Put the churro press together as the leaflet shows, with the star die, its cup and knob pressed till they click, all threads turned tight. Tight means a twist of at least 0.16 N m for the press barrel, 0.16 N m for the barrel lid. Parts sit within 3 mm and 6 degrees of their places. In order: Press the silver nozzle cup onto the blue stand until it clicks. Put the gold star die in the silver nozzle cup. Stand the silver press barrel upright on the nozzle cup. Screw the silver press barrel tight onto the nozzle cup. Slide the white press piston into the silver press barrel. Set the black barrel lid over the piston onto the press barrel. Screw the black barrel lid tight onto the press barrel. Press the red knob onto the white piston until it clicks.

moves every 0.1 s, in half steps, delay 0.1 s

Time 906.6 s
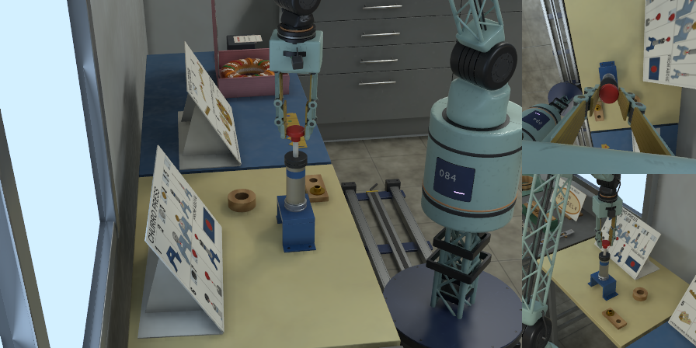C530 R516709668500600500401500515045e597556720

R500502500
R500508500
hold
hold
R500504500500500500524
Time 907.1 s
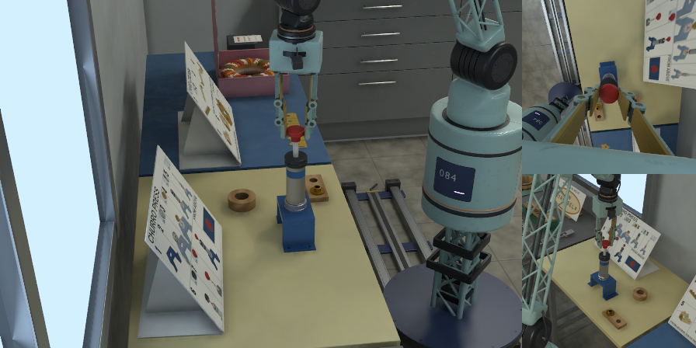C530 R516709668500600500401500515045e596556720

R500502500
hold
hold
hold
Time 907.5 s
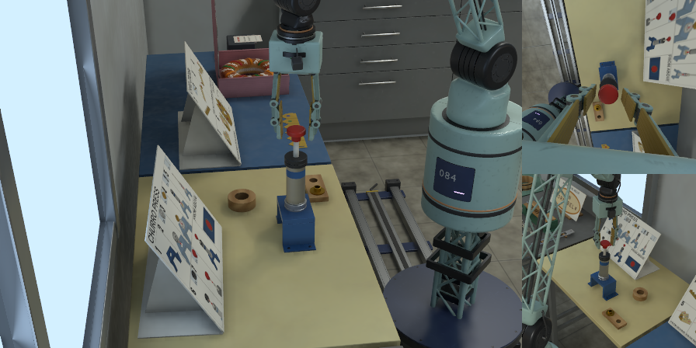C530 R516710668500600500401500515070e596556720

hold
R500476500500500500540
R498450501
R500418500
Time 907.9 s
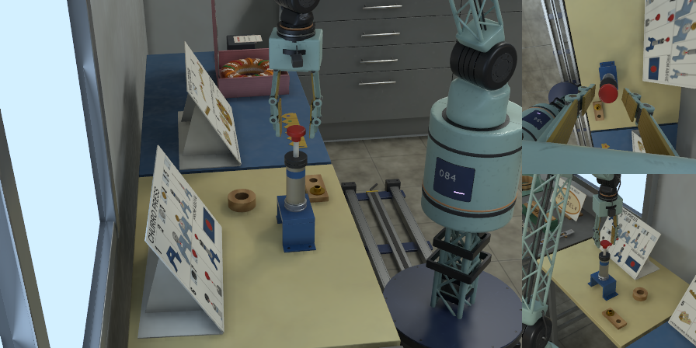C530 R516706668500600500401500515070e597556721

R500402500
R500394500
R500400500
R497424499
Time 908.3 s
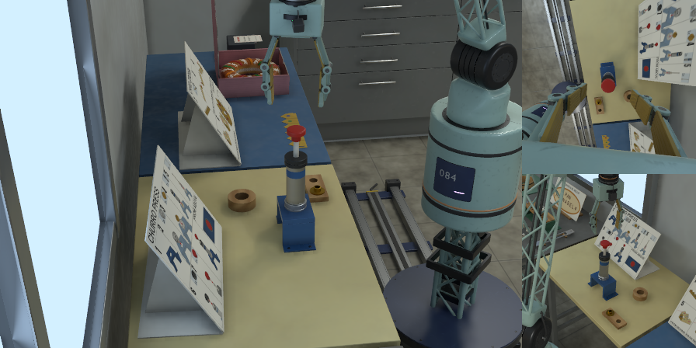C530 R516682668499600499401499515110e607551727

R499450498
R499478498
R500494500
hold
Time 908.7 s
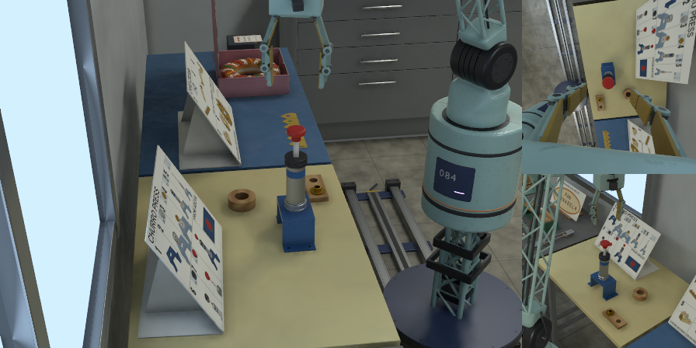C530 R516676668500600500401500515110e609550728

hold
R500524500501500497460
R500552500502500499460
R499578498500500500460
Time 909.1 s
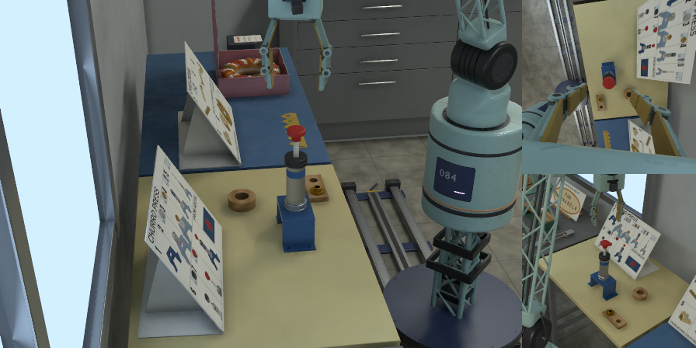C530 R515681668501600501401500515108e606551727

R504584500500500500460
R501580502498500501460
R500568500498500501460
R501548502499500503460
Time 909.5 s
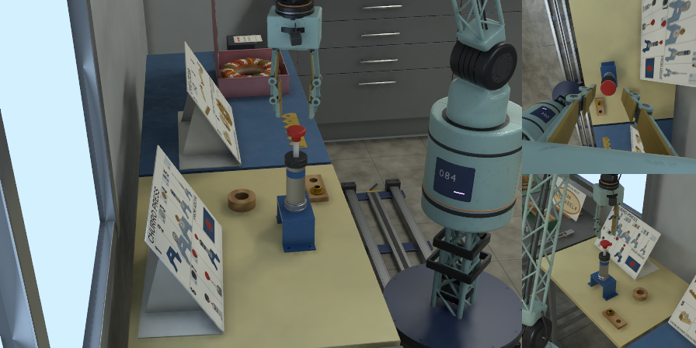C530 R516696668501600500401501515059e602553724

R500530500501500502470
R503512501
hold
R500500500
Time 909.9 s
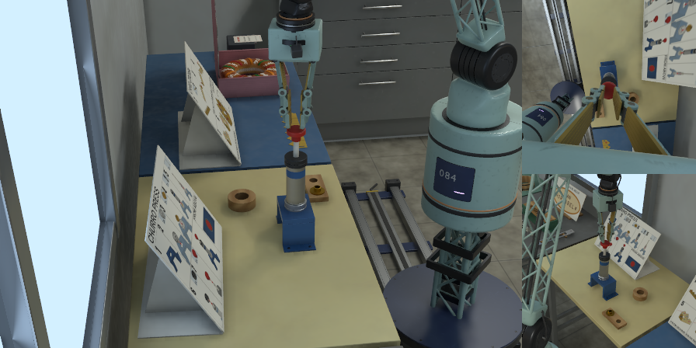C530 R516702668501600501401501515022e599555722

R500500500498500501494
hold
hold
R500508500
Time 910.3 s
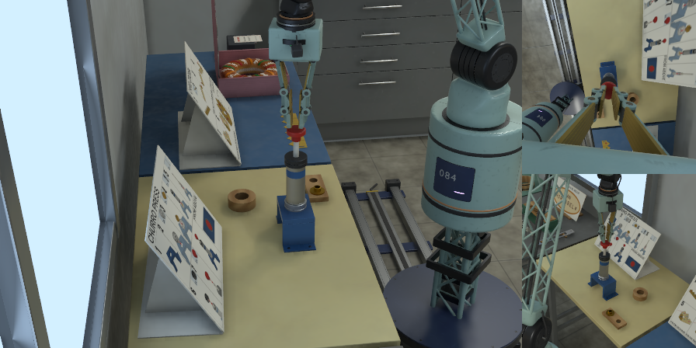C530 R516702668500600500401500515016e599555722

R500514500
R500514500
R500510500
R500506500
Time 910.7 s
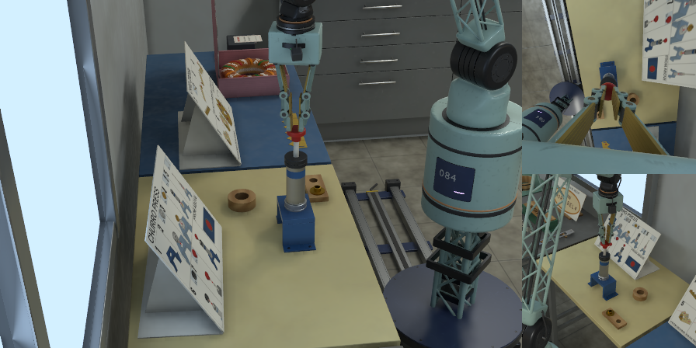C530 R516704668500600500401500515016e598555722

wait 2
R502516499
R502524499
R501528502
R501532502
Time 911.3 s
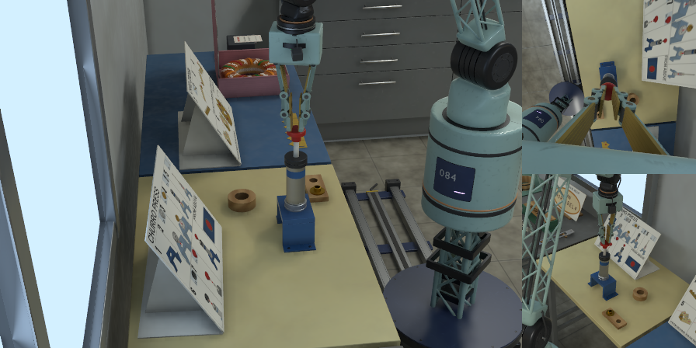C530 R516704668500600500401500515016e598555721

hold
hold
R500508500
R500482500502500499540
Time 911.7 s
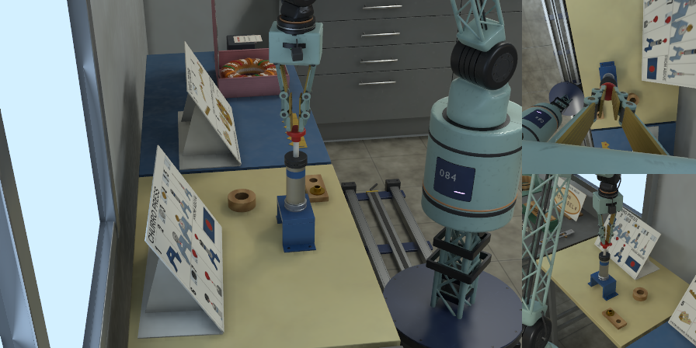C530 R516704668500600500401500515016e598555721

R500442500500500500540
R502406499500500500540
R501394502500500500540
R499402498501500497540
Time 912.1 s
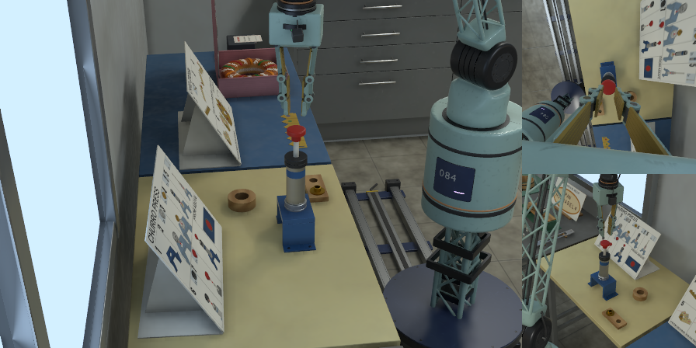C530 R516690668500600500401500515036e603553724

R500422500501502497540
R497448499501500497540
R500474500501500497538
hold
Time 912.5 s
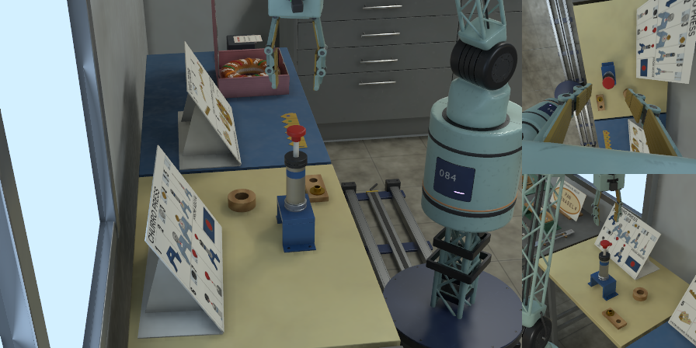C530 R515675668500600500401500516094e608550728

R500500500500500500500
hold
hold
hold
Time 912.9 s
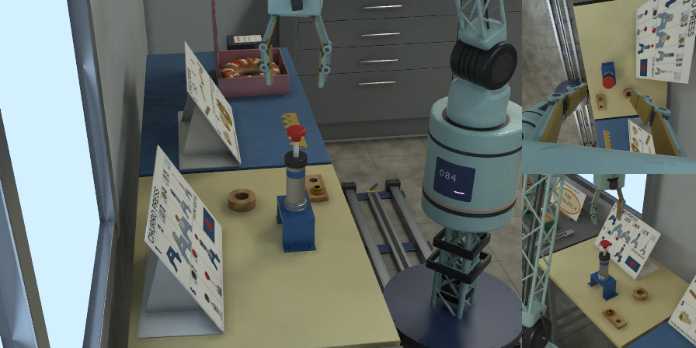C530 R515675668500600500401500516110e608550728

hold
hold
hold
hold
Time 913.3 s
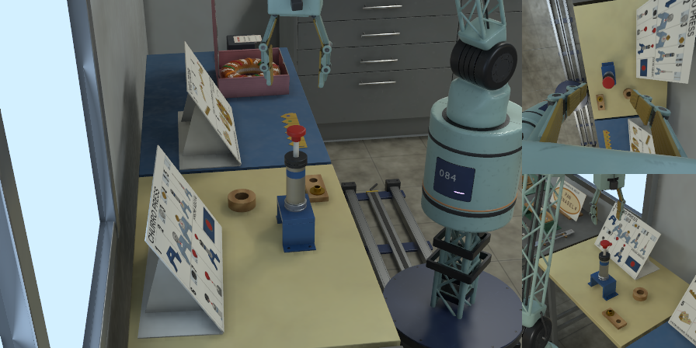C530 R515675668500600500401500516110e608550728

hold
hold
hold
hold
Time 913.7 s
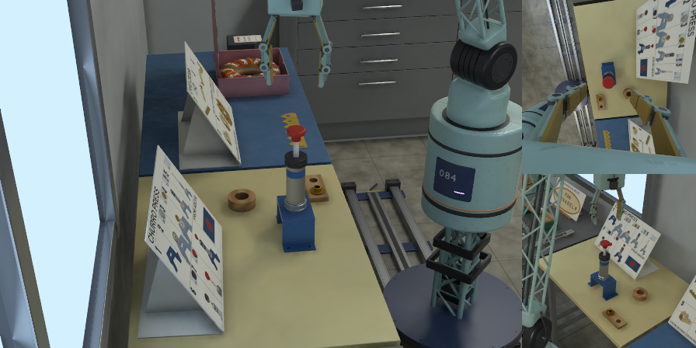C530 R515675668500600500401500516110e608550728

done
